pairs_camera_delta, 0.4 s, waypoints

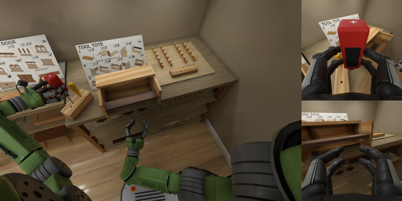R -70 125 765, 10 -82 56, 99 10 -2, 36, tips 18 -26 147, 18 26 146, -18 26 146, -18 -26 146. L -430 -62 651, 52 -47 72, 83 46 -31, 35, tips 19 25 146, 18 -25 145, -18 -25 145, -18 26 146. Base. Camera 1557, 0 -55 -83

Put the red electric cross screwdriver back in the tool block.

R: position x=-16 y=-29 z=+14 rotation rx=+2.2 ry=-26.7 rz=+10.5 grip=+1 thumb thumb_x=+0 thumb_y=-1 thumb_z=+0 index index_x=+0 index_y=+0 index_z=+0 middle middle_x=+0 middle_y=+0 middle_z=+0 ring ring_x=+0 ring_y=+0 ring_z=+0 | L: position x=-39 y=+4 z=+29 rotation rx=+0.0 ry=-3.3 rz=-4.7 grip=-15 thumb thumb_x=-1 thumb_y=-38 thumb_z=-21 index index_x=-1 index_y=+50 index_z=-30 middle middle_x=+0 middle_y=+49 middle_z=-29 ring ring_x=-1 ring_y=-50 ring_z=-31 | base forward=+0 left=+0 turn_left=+0.0
